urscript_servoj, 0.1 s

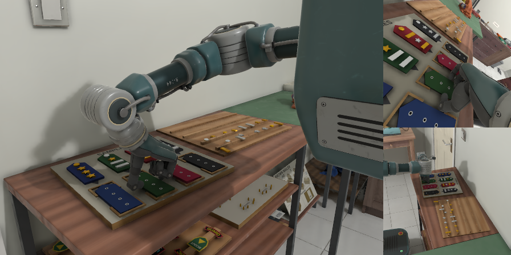R joints 84 -3 -105 88 -99 111 3, 434 84 866, 7 3 -100, 2 -100 -3, 26, tips 17 19 107, 17 75 108, 6 45 63, -10 43 56, -22 41 51. Torso joints 686. Base. Camera -37 399 1175, 70 -65 -30, -68 -73 -1
servoj([1.4617, -0.0514, -1.8243, 1.5443, -1.7201, 1.9392, 0.0514])
rq_move(186)
set_thumb([0.017, 0.019, 0.107])
set_index([0.017, 0.075, 0.108])
set_middle([0.006, 0.045, 0.063])
set_ring([-0.010, 0.043, 0.056])
set_little([-0.022, 0.041, 0.051])
set_torso([0.686])
set_base([0.000, 0.000, 0.0000])

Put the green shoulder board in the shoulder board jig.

servoj([1.4299, -0.0584, -1.8011, 1.5248, -1.7526, 1.9775, 0.0421])
rq_move(227)
set_thumb([0.016, 0.029, 0.104])
set_index([0.018, 0.064, 0.104])
set_ring([-0.010, 0.042, 0.056])
set_little([-0.021, 0.041, 0.052])
